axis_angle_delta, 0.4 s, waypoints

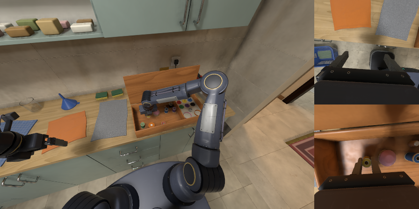R 499 -88 39, 26 0 -97, -1 -100 0, 25. L 315 362 221, 25 0 -97, 0 -100 0, 110. Base. Head -16 49. Camera 47 -21 657, 63 -19 -75, -28 -96 0

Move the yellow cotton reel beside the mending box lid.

right position: 0.0 -0.1 2.0; rotation: 0.54 0.45 -0.71 0.5; gripper: 2.1
left position: -0.1 0.0 0.0; rotation: 0.08 0.85 -0.53 0.6
base: 0.0 0.0 0.0
